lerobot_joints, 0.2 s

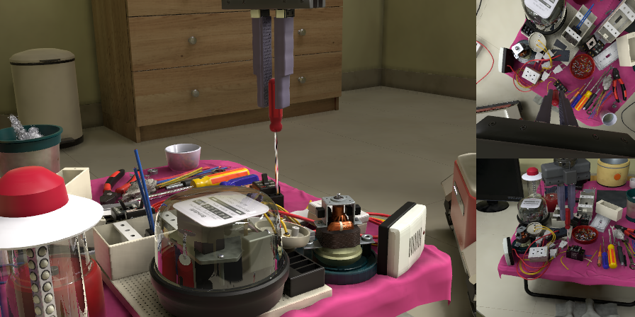R joints -35 92 44 -1 44 -36, 602 400 172, 1 -1 -100, 95 -32 1, 15. Camera 461 1158 307, 24 -93 -27, -97 -24 -3
{"j1.pos": -34.7, "j2.pos": 92.0, "j3.pos": 43.7, "j4.pos": -0.7, "j5.pos": 44.2, "j6.pos": -36.3, "grip.pos": 12}

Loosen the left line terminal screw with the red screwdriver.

{"j1.pos": -34.4, "j2.pos": 93.1, "j3.pos": 43.6, "j4.pos": 0.4, "j5.pos": 43.0, "j6.pos": -32.0, "grip.pos": 5}
